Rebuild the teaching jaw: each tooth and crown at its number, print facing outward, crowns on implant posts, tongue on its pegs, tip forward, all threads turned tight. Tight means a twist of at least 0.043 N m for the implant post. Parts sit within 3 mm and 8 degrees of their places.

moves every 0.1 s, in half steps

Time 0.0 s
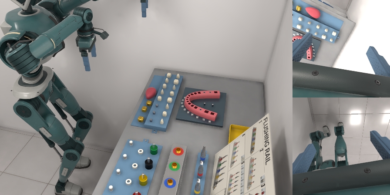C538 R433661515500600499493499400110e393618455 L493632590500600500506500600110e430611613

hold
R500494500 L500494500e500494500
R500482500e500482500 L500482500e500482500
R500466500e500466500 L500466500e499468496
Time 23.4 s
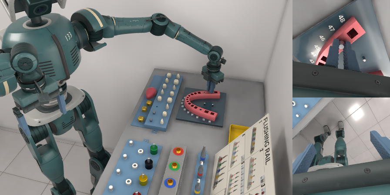C538 R422642399499600500434499425110e353599376 L575719539500600500543500410011e509637562

L500500500500612500500
L500500500500606500510
L500500500500568500508
hold
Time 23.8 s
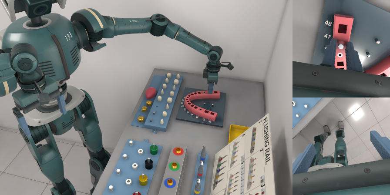C538 R422642399499600500434499425110e353599376 L575719539500600500485500401019e509638563

hold
L500500500500492500500
L500500500500454500500
L500500500500412500500e502496499
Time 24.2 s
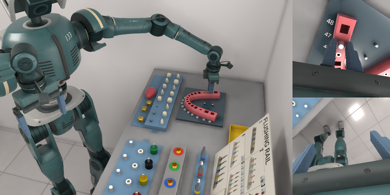C538 R422642399499600500434499425110e353599376 L575719539500600500506500400019e509638563

L500500500500392500500
L500500500500388500500
L500500500500388500500
L500500500500388500500e501494497
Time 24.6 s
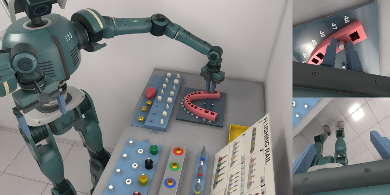C538 R422642399499600500434499425110e353599376 L575719539500600500571500429019e509638563

L500500500500388500500
L500500500500388500500
L500500500500388500500
L500500500500388500500e501492497
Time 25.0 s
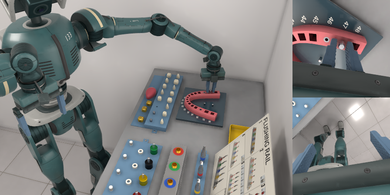C538 R422642399499600500434499425110e353599376 L575719539500600500599500514019e509637563

L500500500500388500500
L500498500499388498500
L500500500499388498500
L501500502500388500500
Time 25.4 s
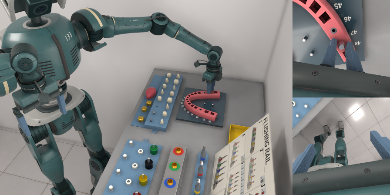C538 R422642399499600500434499425110e353599376 L575719539500600500556500583019e509636563

L500500500498388501500
L500500500500388500500e501492497
L500500500500388500500
L502500499499388498500
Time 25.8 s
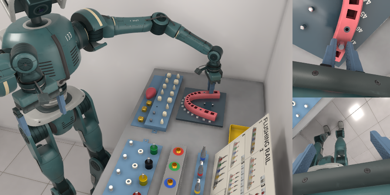C538 R422642399499600500434499425110e353599376 L575719539500600500477500597019e509636562

L500500500500388500500
L498500501500388500500
L499500498499388498500e503496501
L500500500499388498500
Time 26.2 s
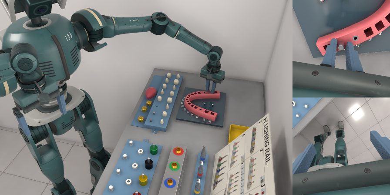C538 R422642399499600500434499425110e353599376 L575719539500600500419500558019e509636562

L500498500498388501500
L500500500498388501500e501492494
L500502500500388500500
L500500500500388500500
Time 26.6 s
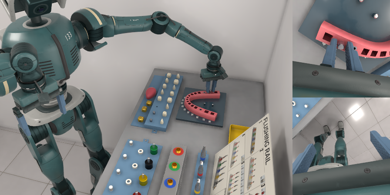C538 R422642399499600500434499425110e353599376 L575719539500600500405500469019e510634561

L500500500500388500500
L500500500500396500500
L500500500500434500500
hold
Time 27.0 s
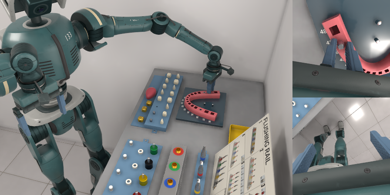C538 R422642399499600500434499425110e353599376 L575719539500600500439500421019e510635561

L500500500502496499500
L500500500502500499481
L500500500500500500500
hold
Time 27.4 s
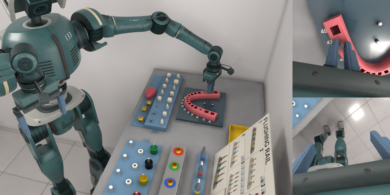C538 R422642399499600500434499425110e353599376 L575719540500600500440500420011e510635562

hold
hold
hold
L499500498500546500500
L499500498500592500500e501500502
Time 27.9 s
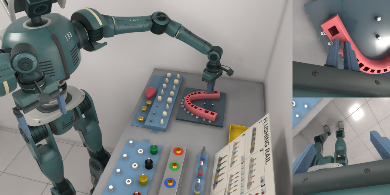C538 R422642399499600500434499425110e353599376 L575719540500600500423500436011e509635562

L499500498500610500500
L499500498500612500500
L499500498501612502500e501500497
L499500498501612502500
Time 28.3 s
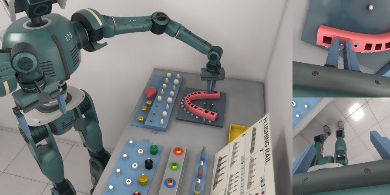C538 R422641399499600500434499425110e353599376 L575719540500600500401500513011e509635562

L499500498501612502500
L499500498498612501500
L499500498498612501500
L497500499501612502500e500500500
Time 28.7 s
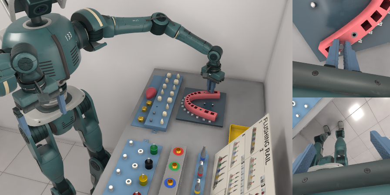C538 R422642399499600500434499425110e353599376 L575719539500600500442500582011e509636562

L497500499501612502500
L497500499501612502500
L497500499500612500500
L497500499500612500500e502496499
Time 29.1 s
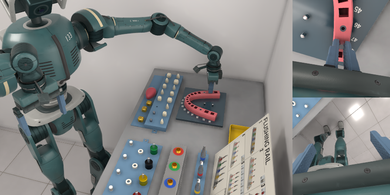C538 R422642399499600500434499425110e353599376 L575719539501600500521500598011e509636563

L497500499501612502500
L497500499501612502500
L497500499501612502500
L498500501501612502500
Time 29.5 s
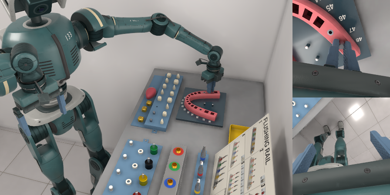C538 R422642399499600500434499425110e353599376 L575719539500600500586500550011e509637562

L498500501500612500500
L498500501502612499500e503496501
L498500501502612499500
L498500501501612502500
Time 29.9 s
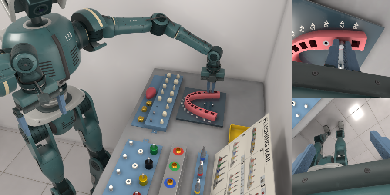C538 R422642399499600500434499425110e353599376 L575720539500600500596500471011e509637563

L498500501501612502500
L498500501500612500500
L498500501500610500500
L498500501500610500500e501500502
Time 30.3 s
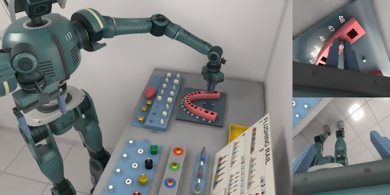C538 R422642399499600500434499425110e353599376 L575720539500600500544500410011e509638563

L500500500500612500500
L500500500502606499510
L500500500502566499508
L500500500500524500500
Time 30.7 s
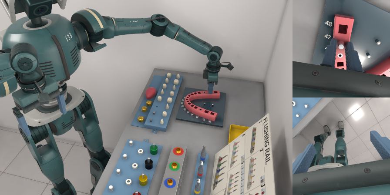C538 R422642399499600500434499425110e353599376 L575720539500600500485500401019e509638563

L500500500
L500500500500492500500
L500500500500458500500
L500500500500420500500e502494496
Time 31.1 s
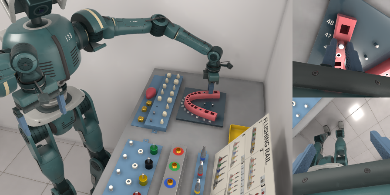C538 R422642399499600500434499425110e353599376 L575720539500600500505500400019e509638563

L500500500500400500500
L500500500499396498500
L498502501500396500500
L500500500500396500500
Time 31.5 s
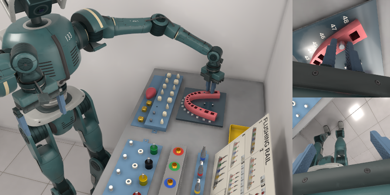C538 R422642399499600500434499425110e353599376 L575720540500600500573500431019e509638563

L502500499500398500500e501492494
L500500500499398498500
L500498500499396498500
L500500500498396501500
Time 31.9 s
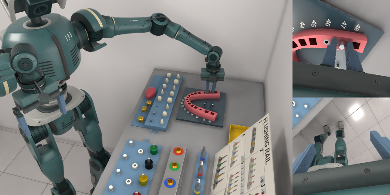C538 R422642399499600500434499425110e353599376 L575720539500600500600500500019e509637563

L500500500498398501500
L500500500500398500500
L500500500500396500500e501492497
L500500500500396500500
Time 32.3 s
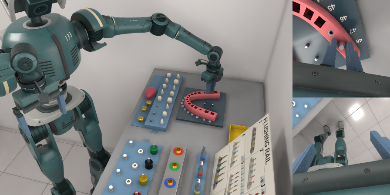C538 R422642399499600500434499425110e353599376 L575720539500600500572500569019e509637562

L500500500500396500500
L500500500500398500500
L500500500500398500500
L500500500500396500500
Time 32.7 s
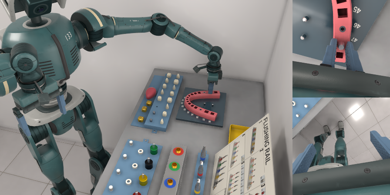C538 R422642399499600500434499425110e353599376 L575720539500600500504500600019e509637562

L500500500499396498500e503494501
L500500500499398498500
L500498500500398500500
L500500500498404501500
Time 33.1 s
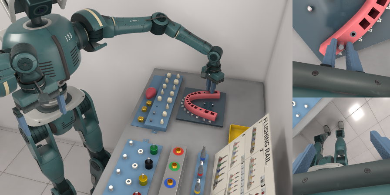C538 R422642399499600500434499425110e353599376 L575720539500600500442500581019e509636562

L500500500500438500500
L500500500500476500500
L500500500
L500500500500500500481
